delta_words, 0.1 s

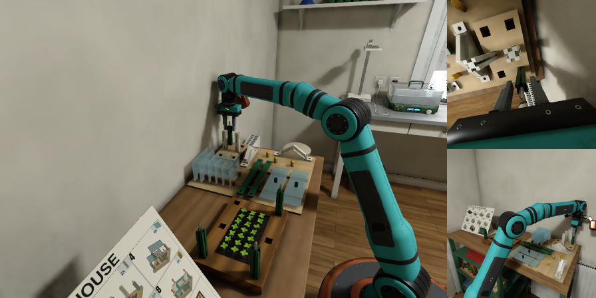R 11 500 1158, 0 100 -1, -90 0 43, 35. Camera 620, -2 47 88, 100 4 0

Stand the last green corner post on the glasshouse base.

R right 0 ccw 1 close 35
